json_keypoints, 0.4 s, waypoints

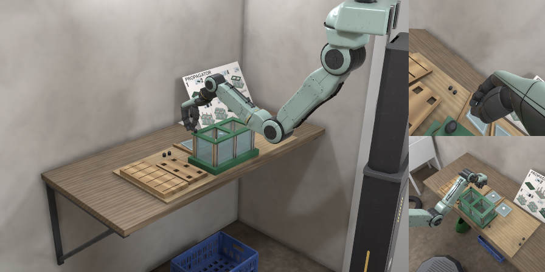R 751 -125 1016, 0 0 -100, 98 -22 0, 0, tips 20 49 148, 30 62 150, 8 62 149, -13 49 73. Base. Camera -345 1640 1913, 46 -79 -41, -86 -50 0
{"arm": {"points": [751.0, -125.5, 1136.3, 741.5, -123.1, 1016.3, 761.1, -127.4, 1016.3], "thumb": [19.6, 48.5, 148.0], "index": [30.5, 62.3, 149.7], "middle": [8.4, 62.4, 149.4], "ring": [-13.3, 49.3, 72.7]}, "base": [0.0, 0.0, 0.000]}

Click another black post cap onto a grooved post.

{"arm": {"points": [847.8, -54.2, 1049.1, 826.5, -50.6, 929.1, 868.7, -58.0, 929.1], "thumb": [19.6, 35.5, 149.0], "index": [30.7, 76.9, 149.6], "middle": [8.4, 77.7, 149.9], "ring": [-13.3, 48.3, 79.7]}}
